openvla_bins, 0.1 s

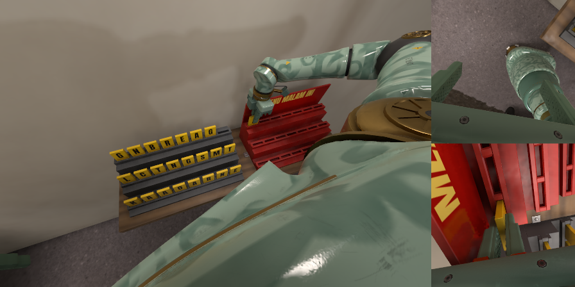R 166 -105 669, -1 56 83, 32 78 -53, 8. L -427 263 287, 0 56 83, 79 -51 34, 110. Base. Head -38 56. Camera 1455, 0 -56 -83

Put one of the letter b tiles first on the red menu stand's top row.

128 127 127 128 128 128 0 128 128 128 128 128 128 255 128 128 128 128 128
